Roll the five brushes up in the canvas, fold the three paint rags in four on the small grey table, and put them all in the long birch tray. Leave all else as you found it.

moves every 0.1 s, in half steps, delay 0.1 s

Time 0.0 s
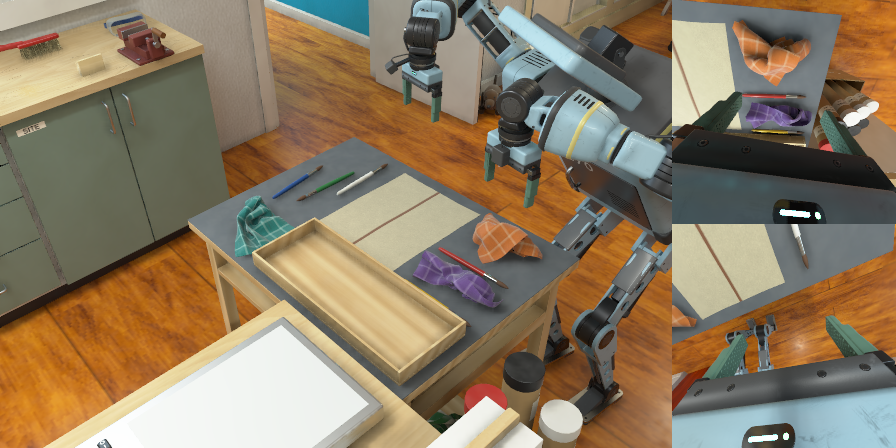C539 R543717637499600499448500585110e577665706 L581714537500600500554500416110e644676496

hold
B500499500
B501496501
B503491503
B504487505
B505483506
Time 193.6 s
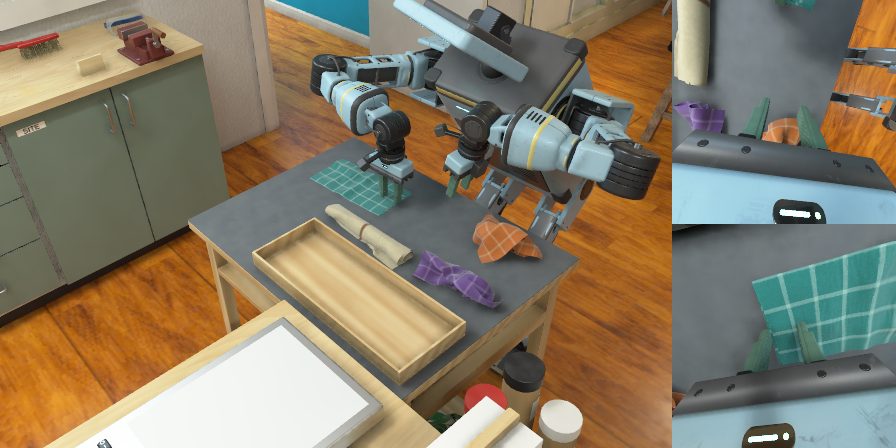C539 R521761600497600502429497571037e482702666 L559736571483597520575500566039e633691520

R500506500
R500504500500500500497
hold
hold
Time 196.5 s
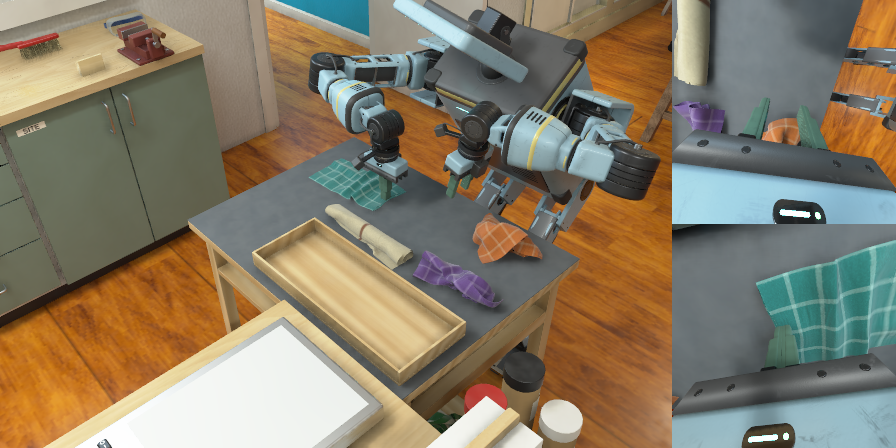C539 R517761604498600503429497570006e481703670 L559736571483597520575500566039e633691520

R500472500500500500504e504478500
R500474500
R498480501500500500511
R485490506
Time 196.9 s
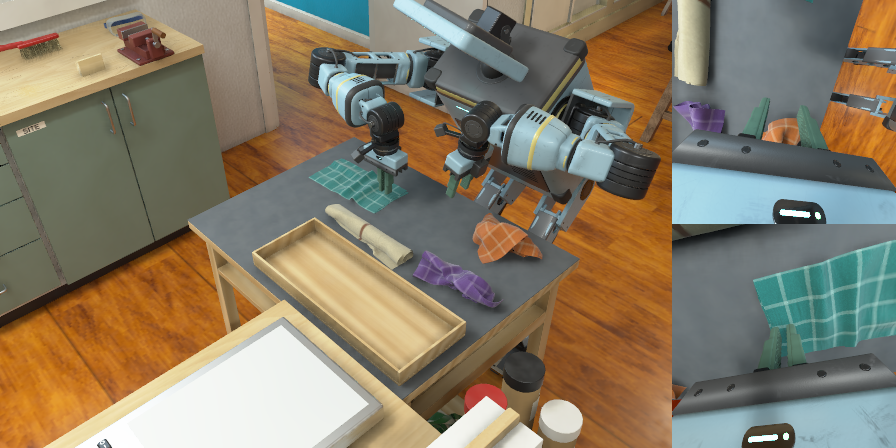C539 R517756604498600503429497570016e481699670 L559736571483597520575500566039e633691520

R472496510498500501508
R457498517
R446500521499498498509
R440500522
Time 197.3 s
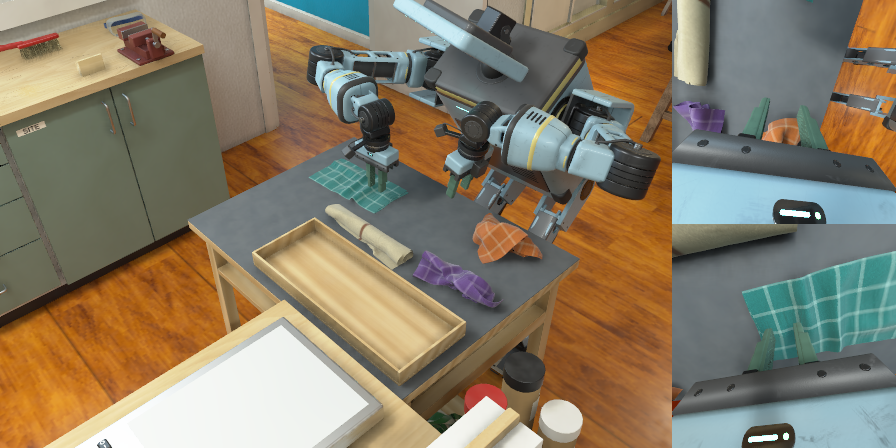C539 R509755607499600502429498570036e479700677 L559736571483597520575500566039e633691520

R438500523497500499509
R441500524497500499500
R442500523497498499509
R452500519e497500534
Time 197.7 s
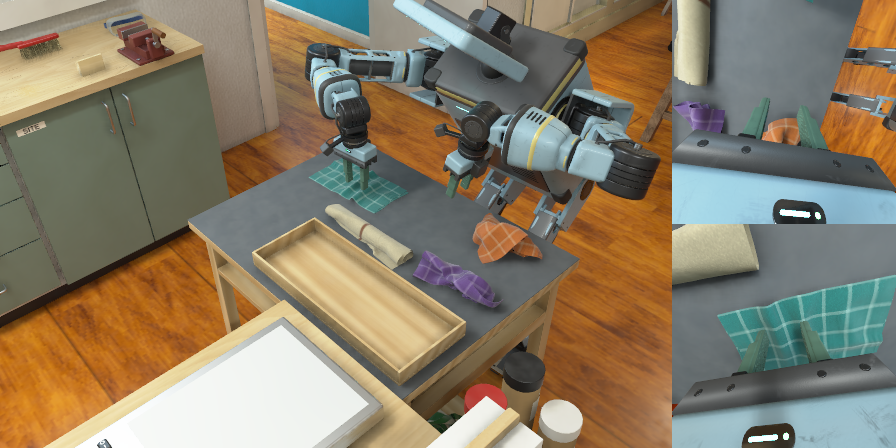C539 R497755611500600500428500570052e477702685 L559736571483597520575500566039e633691520

R464502513
R481506506500500500500
R493512503
R500516500
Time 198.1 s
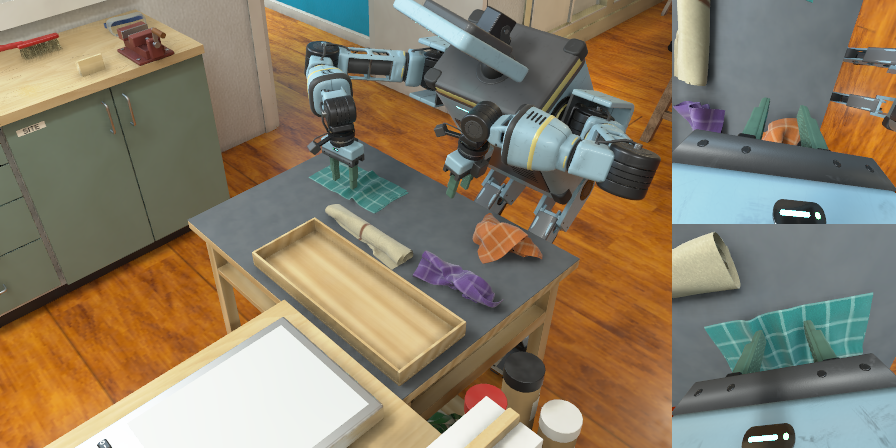C539 R490756613500600500428500569054e477703690 L559736571483597520575500566039e633691520

R502520499
R502522499
R500520500
R500514500
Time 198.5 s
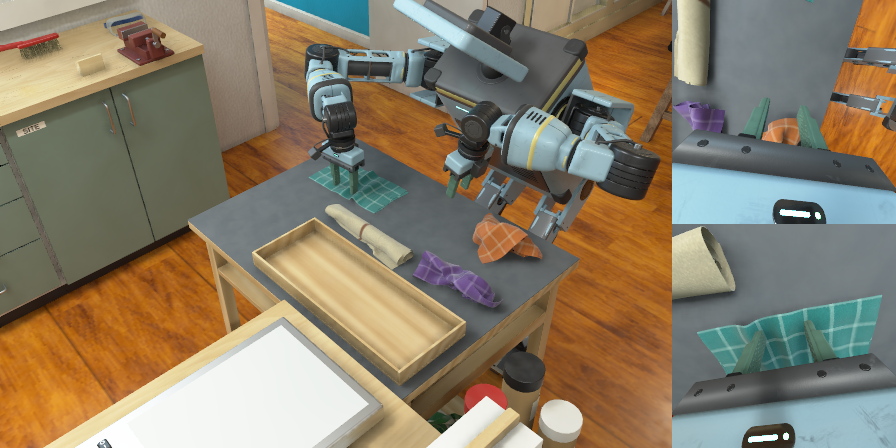C539 R491760613500600500428500569054e477704690 L559736571483597520575500566039e633691520

R500510500
R500506500
R500506500
hold
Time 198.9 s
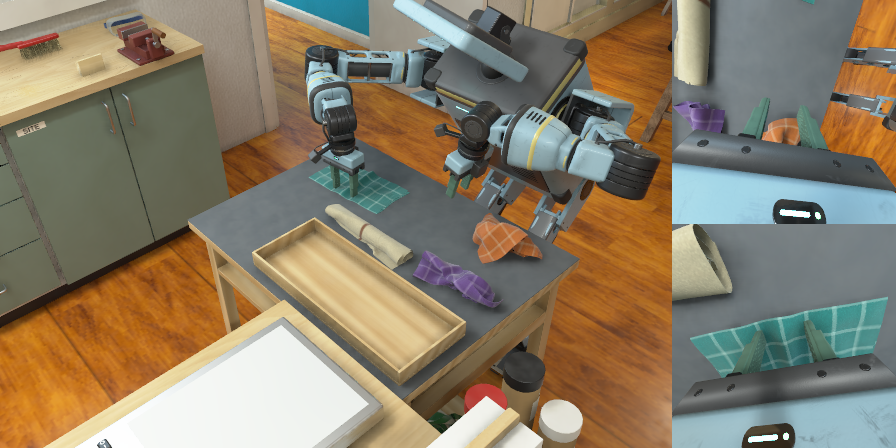C539 R490762613500600500428500569054e476706690 L559736571483597520575500566039e633691520

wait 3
R500504500
hold
hold
R500504500500500500497
hold
R500504500499500498497
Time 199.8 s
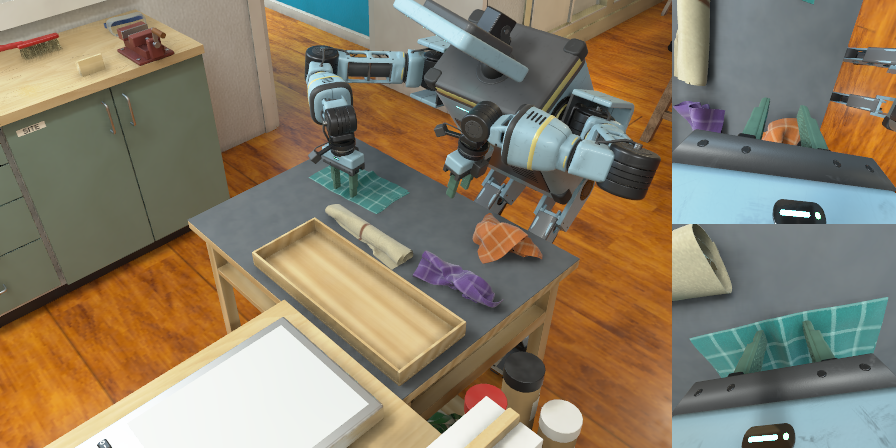C539 R490762613500600500428500569051e476706690 L559736571483597520575500566039e633691520

hold
R500504500500500500497
hold
R500504500502500499497
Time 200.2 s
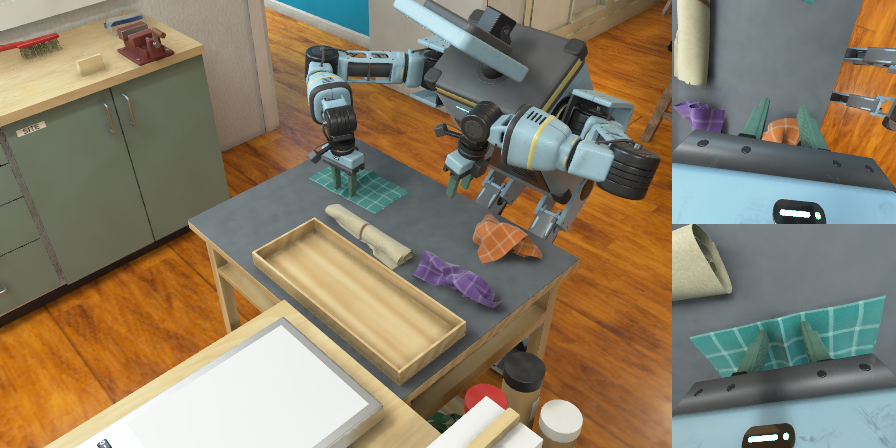C539 R490762613500600500428500569046e476706690 L559736571483597520575500566039e633691520

hold
R500504500500500500497
hold
R501504502499500498497
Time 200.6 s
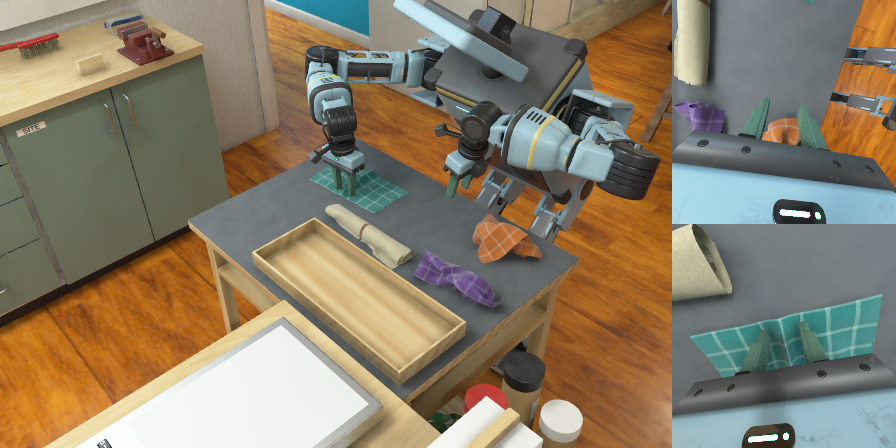C539 R490762613500600500428500569040e476706689 L559736571483597520575500566039e633691520

hold
R500504500500500500497
hold
R500504500500500500497
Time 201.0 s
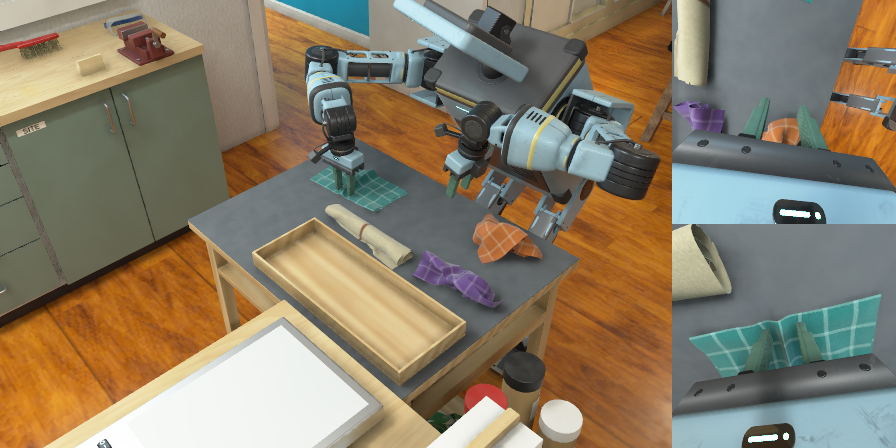C539 R490762613500600500428500569035e476706690 L559736571483597520575500566039e633691520

hold
R500504500500500500497
hold
R502504499500500500497
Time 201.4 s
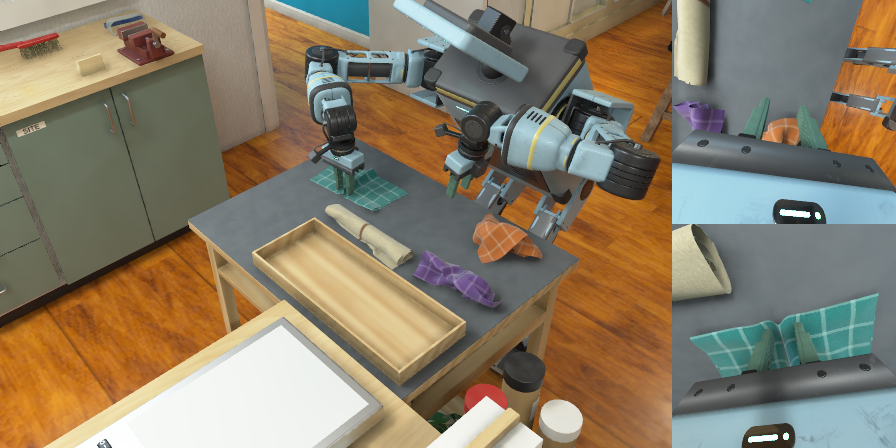C539 R490762613500600500428500570029e476706690 L559736571483597520575500566039e633691520

hold
R500504500502500499497
hold
R500504500499500498497
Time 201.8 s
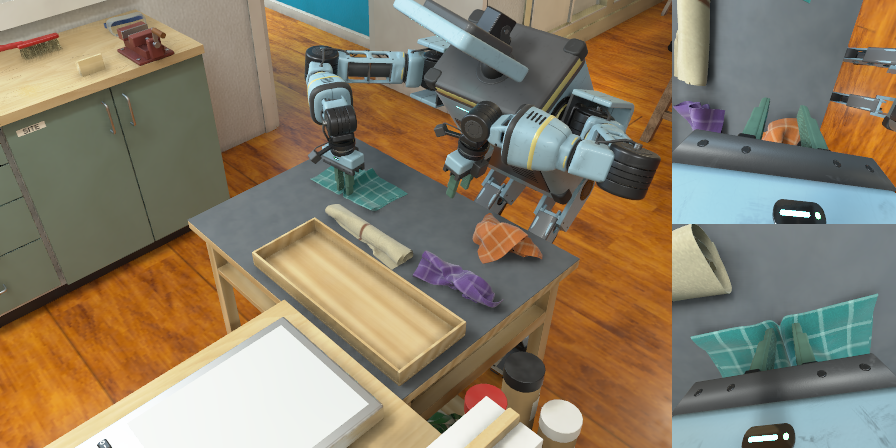C539 R490762613500600500428500570024e476706689 L559736571483597520575500566039e633691520

hold
R500504500500500500497
hold
R500504500500500500497
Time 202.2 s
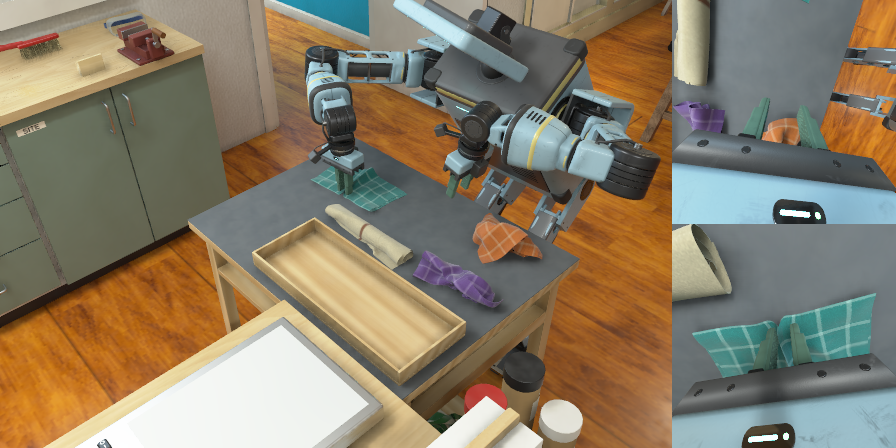C539 R490762613500600500428500570018e476706690 L559736571483597520575500566039e633691520

hold
R500504500500500500497
hold
R502504499500500500497
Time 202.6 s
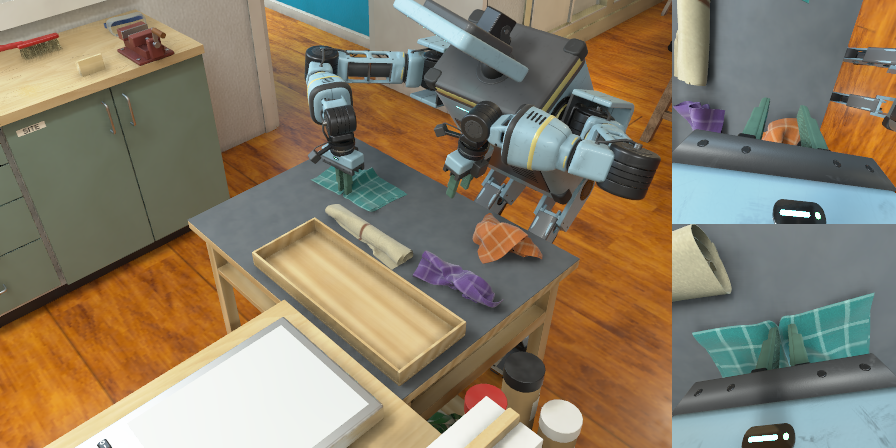C539 R490762613500600500428500570013e476706690 L559736571483597520575500566039e633691520

hold
R500504500500498500497
hold
R501504502502500499497
